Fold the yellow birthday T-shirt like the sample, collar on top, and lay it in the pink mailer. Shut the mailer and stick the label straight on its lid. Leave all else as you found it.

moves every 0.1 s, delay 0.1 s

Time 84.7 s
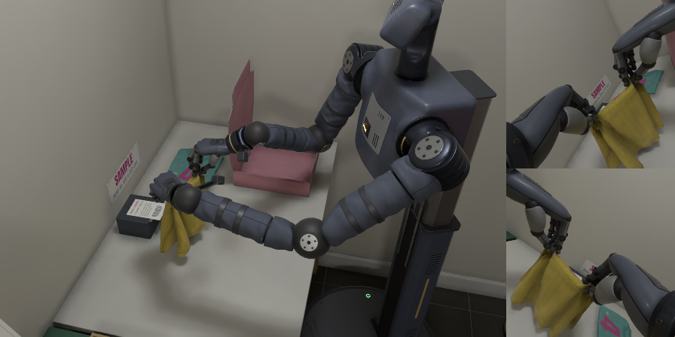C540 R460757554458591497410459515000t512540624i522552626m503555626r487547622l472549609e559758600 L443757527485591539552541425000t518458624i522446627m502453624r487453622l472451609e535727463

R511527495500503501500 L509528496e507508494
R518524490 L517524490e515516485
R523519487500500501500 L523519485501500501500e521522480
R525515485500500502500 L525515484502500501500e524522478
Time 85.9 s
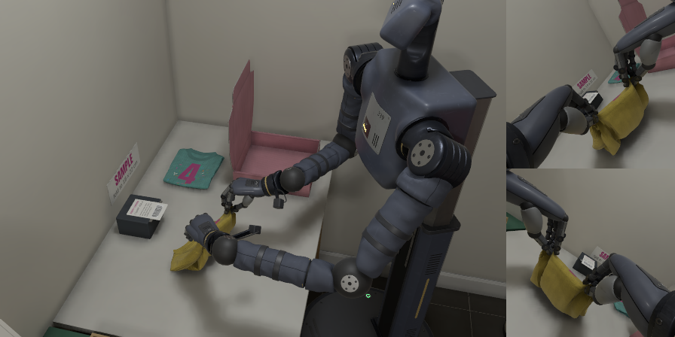C540 R487781537453588500413453517000t512540624i522552626m503555627r487547622l472549609e580761597 L470781511482588544549547426000t518458624i522445627m503453624r487453622l472451609e563747444

R517525489e509501497 L517526488
R518525488e504500499 L517525488
R518525488e498500501 L517525488
R518524489e501500498 L518524488
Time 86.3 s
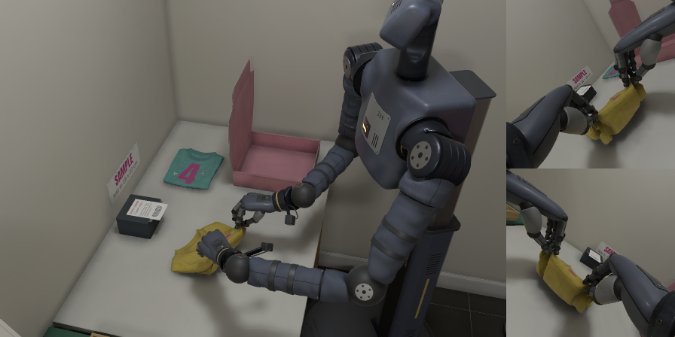C540 R495792531452588500413453517000t512540624i522552626m503555627r487547622l472549609e582761597 L477792506482588544549547426000t518458623i522445627m502453624r487453622l472451609e571750443

R518524489e506501493 L518524488
R519523488 L518523488
R518521489 L517521489
R515518490 L515518490
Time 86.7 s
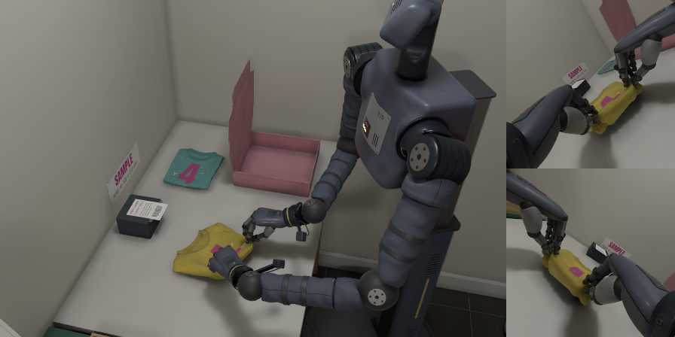C540 R503802526452588500413453517000t512540624i522552626m503555626r487547622l472549609e585762593 L485802500482588544549547426000t518457623i522445627m502453624r487453622l472451609e578753442

R510512494 L510512493
R506507496 L506508496
R503503498
hold
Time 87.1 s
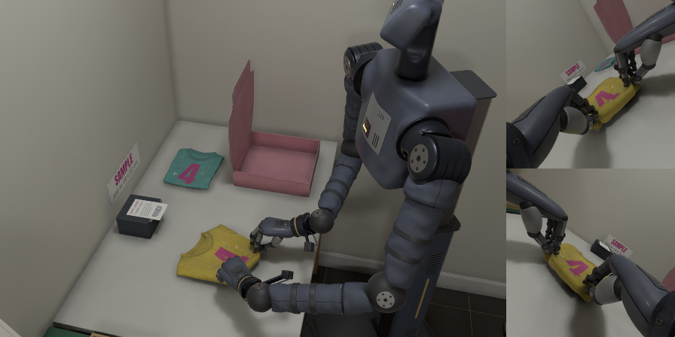C540 R506807524452588500413453518000t512540624i522552626m503555626r487547622l472549609e586762591 L489807498482588544549547426000t518457623i522445627m502453624r487453622l472451609e580754442

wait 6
Lt504465479
Rt508539478
Rt507531484i497481491m502490494r500503500l500504500 Lt503473485i497523490m502504497r500496500l499497501
Rt504509496i498500499m502502498r500508500l499512501 Lt500496496i498506496m501494499r500489500l499488501
Rt503489501i499513500m501511499r499517500l499517501 Lt498516501i499491499m501483501r500478502l499481501
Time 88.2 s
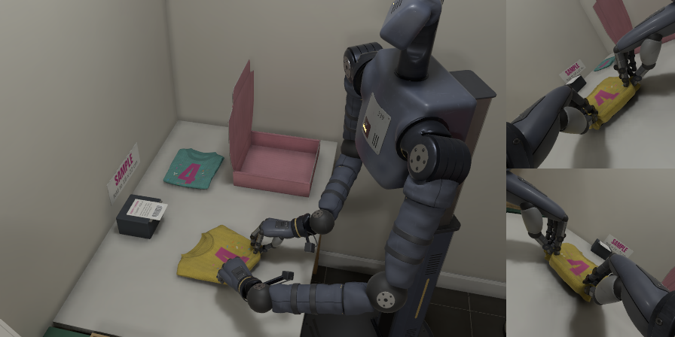C540 R506807524453588500413453517000t512540624i522553626m503556626r487549622l472551609e586762592 L489807498482588544549547426000t517455622i522444627m502451624r487451622l472449610e580754442

Rt503484501i500516500m500512499r500514500l500517500 Lt498521502i499488498m501483501r500485500l500485500
Rt502482502i500516499m500511500r501509499l501510499 Lt498523503i499486498m502485501r501492499l501493499
R500500500t500491500i500507499m500505500r501507500l501506499 Lt499510501i500493499m501494500r500496499l502495499
Rt500498500i500501499m500501500 Lt500502500i500498500
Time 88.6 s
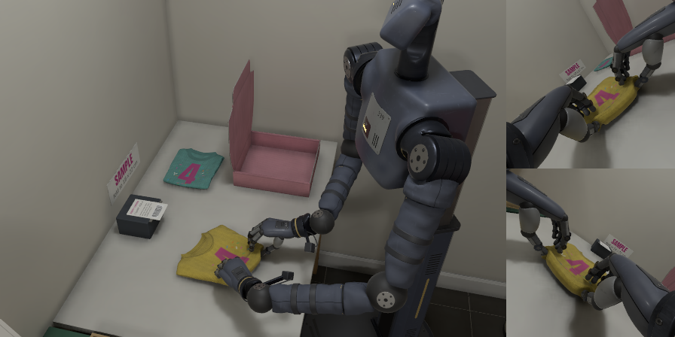C540 R507807524453588500413453517030t515525625i521570626m504569625r487564621l472569609e586762592 L489807498482588544549547426029t515476624i521431625m504432625r488434622l472433610e580754442

Rt500501500i500498500m500499500 Li500501501r500498500
Ll500499500
Rt500501500i500499500 Li500501500
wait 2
R502496499 L502496499
